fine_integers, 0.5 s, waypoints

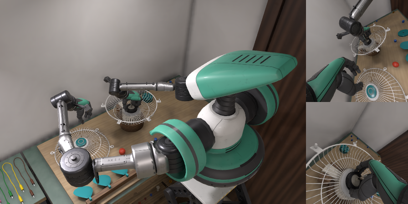R 545 -3 140, 1 0 -100, -2 -100 0, 50, tips 15 14 124, 24 77 126, 6 79 125, -10 42 56, -22 42 51. L 528 272 234, 0 1 -100, -50 87 1, 26, tips 15 -26 124, 24 -67 125, 6 -67 125, -10 -40 66, -21 -39 59. Base. Camera -349 637 1159, 56 -49 -67, -64 -77 4
54502,-295,13991,-31386,284,-127,4972,1465,1366,12429,2392,7744,12555,602,7933,12528,-1036,4250,5611,-2203,4164,5101,52835,27201,23369,8133,-30313,-107,2601,1534,-2629,12404,2388,-6743,12547,629,-6718,12500,-966,-3990,6615,-2149,-3898,5941,0,0,0

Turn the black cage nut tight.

54520,-276,13903,-30699,-6449,-133,5659,1409,934,12433,2404,8173,12553,581,8356,12523,-968,4164,5717,-2201,4060,5101,52839,27192,23350,8134,-30311,-105,2634,1530,-2639,12404,2386,-6748,12546,626,-6723,12497,-971,-3980,6598,-2118,-3905,5891,-8,-33,1
